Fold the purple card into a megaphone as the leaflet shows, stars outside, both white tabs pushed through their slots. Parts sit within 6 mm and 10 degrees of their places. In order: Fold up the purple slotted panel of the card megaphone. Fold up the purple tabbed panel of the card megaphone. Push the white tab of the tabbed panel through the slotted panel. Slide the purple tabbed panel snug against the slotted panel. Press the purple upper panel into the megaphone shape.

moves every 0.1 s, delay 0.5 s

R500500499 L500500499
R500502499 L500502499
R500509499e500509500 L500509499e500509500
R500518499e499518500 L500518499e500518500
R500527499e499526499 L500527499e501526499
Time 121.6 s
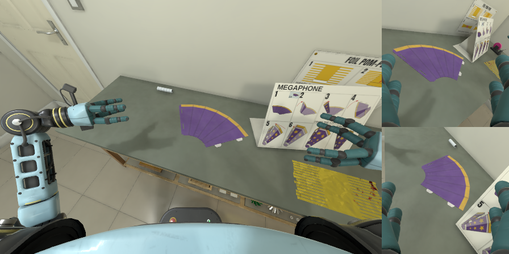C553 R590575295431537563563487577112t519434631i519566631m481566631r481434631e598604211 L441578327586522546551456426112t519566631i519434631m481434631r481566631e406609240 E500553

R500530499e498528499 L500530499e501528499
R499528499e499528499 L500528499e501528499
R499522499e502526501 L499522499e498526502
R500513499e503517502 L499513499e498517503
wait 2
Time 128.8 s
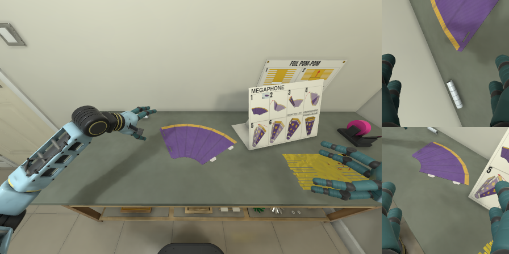C544 R590578292432537563564487576112t519434631i519566631m481566631r481434631e597608208 L452594352535565567462575446112t519566631i519434631m481434631r481566631e389588260 E500543

hold
hold
L500499498
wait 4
R499499500500500501500
R497497502499500503500
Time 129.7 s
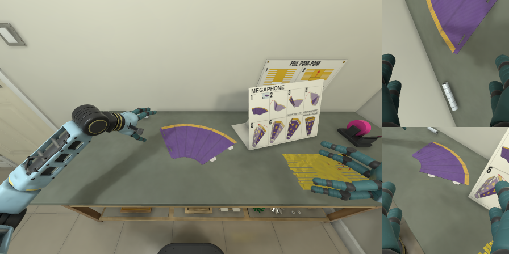C544 R590578292432537563564487576112t519434631i519566631m481566631r481434631e598608208 L452594352535567565462574444112t519566631i519434631m481434631r481566631e389587261 E500543

R492494505498499508500
R486491509497499513500
R480486513495498519500e501505514
R475481516492497525500e501506518
R470476518488495531500e502507523
R465472519484493536500e502506525
R461467519479489540500e502506528
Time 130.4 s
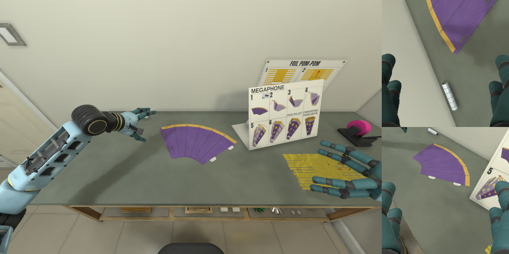C544 R589578293430535563564490576112t519434631i519566631m481566631r481434631e598608208 L452594352535567565462574444112t519566631i519434631m481434631r481566631e389587261 E500543

R457463519474486543500e502505532
R455459518468481545500e501504535
R453457517461476546500e501503537
R452454515454471546500e501500539
R451455514447466544500e501498540
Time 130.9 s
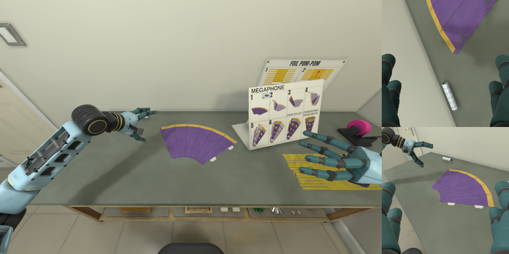C544 R578569300418515555557524579112t519434631i519566631m481566631r481434631e599609216 L452594352535567565462574444112t519566631i519434631m481434631r481566631e389587261 E500543

R451457514440461541500e501496541
R449461516434456536500e501493542
R448466518429451532500e501490542
R445474520424448527500e501486541
R442484522419447522500e502484539
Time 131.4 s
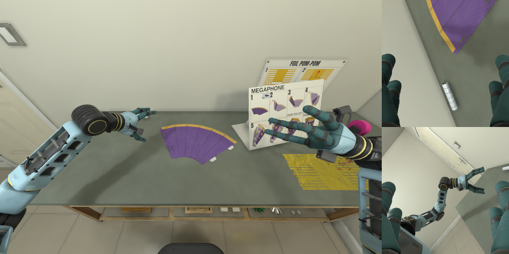C544 R559551308408477531500581559112t519434631i519566631m481566631r481434631e601610231 L452594351535567565462574444112t519566631i519434631m481434631r481566631e389587260 E500543

R439494526414446518500e503480537
R438502536407449519500e504476537
R440509548400456521500e504472536
R447518553397466521500e504471533
R457526549402476519500
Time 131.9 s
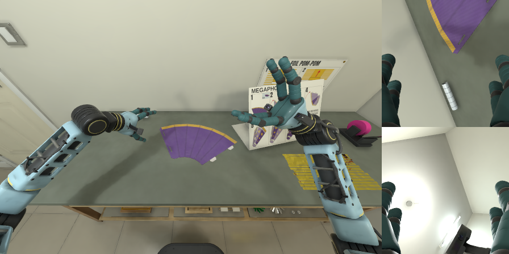C544 R537534315416447509449572452112t519434631i519566631m481566631r481434631e601607249 L452594351535567566462574444112t519566631i519434631m481434631r481566631e389587260 E500543

R467531538412484519500e504473524 L500499499
R476534527421491519500e504474521
R484536520427497521500e503475519
R491539516432503522500e503474517
R498540512437508522500e503474515
